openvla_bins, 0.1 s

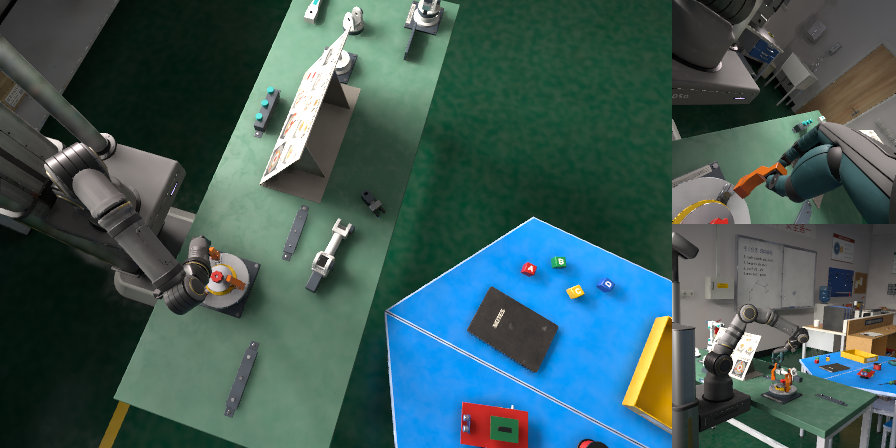R -320 72 1074, 0 18 98, -5 -98 18, 1, tips 13 30 104, 13 50 105, 6 37 55. Base. Camera 1212, 0 -32 -95

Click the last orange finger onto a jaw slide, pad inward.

128 128 131 128 124 121 0 128 128 128 128 128 128 128 128 128 128 128 128
